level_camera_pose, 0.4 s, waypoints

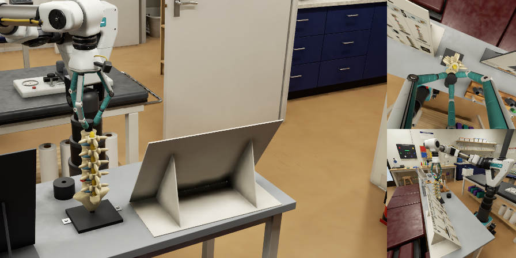R -259 558 1300, 0 100 0, -94 0 -35, 23, tips 0 -18 198, 16 8 199, -15 9 199. Base. Camera 849, 1 40 92, 100 -4 0
R435639575500600500406500465023t500500500i500500500m500500500 B500500500

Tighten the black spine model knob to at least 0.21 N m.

R435640575500600500426500567008t500518494i472487489m525485489
